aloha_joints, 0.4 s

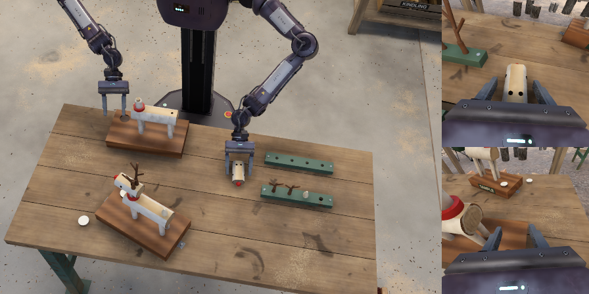R joints 67 78 -96 127 -8 -38 -90, 528 -221 129, 80 17 -57, 21 -98 0, 58. L joints 73 53 -115 93 4 -44 -73, 640 284 20, 83 11 -54, 14 -99 0, 76. Torso joints 740. Base. Camera 1550 259 1547, -55 -3 -83, -15 99 6
[1.275, 0.927, -2.009, 1.616, 0.065, -0.770, -1.275, 0.69, 1.164, 1.357, -1.668, 2.211, -0.142, -0.671, -1.563, 0.52, 0.740, 0.000, 0.000, 0.000]

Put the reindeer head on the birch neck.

[1.274, 0.927, -2.009, 1.616, 0.064, -0.771, -1.274, 0.33, 1.164, 1.357, -1.668, 2.210, -0.143, -0.671, -1.562, 0.52, 0.740, 0.000, 0.000, 0.000]
